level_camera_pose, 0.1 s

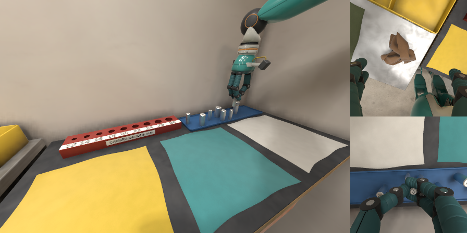R 247 123 456, 0 100 0, -91 0 -41, 0, tips 0 -5 144, 12 3 146, -12 1 145. L -384 -66 -33, 1 100 0, 70 0 72, 126, tips 0 75 145, 12 -74 147, -12 -74 147. Base. Head -46 25. Camera 1076, 0 42 91, 100 0 0
R562531364500600500409500459000t500500500i500500500m500500500 L404484242501600500570500572126t500500500i500500500m500500500 B500500500 E500500

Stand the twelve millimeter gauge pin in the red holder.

R559531363t500510495i500492496m500493497
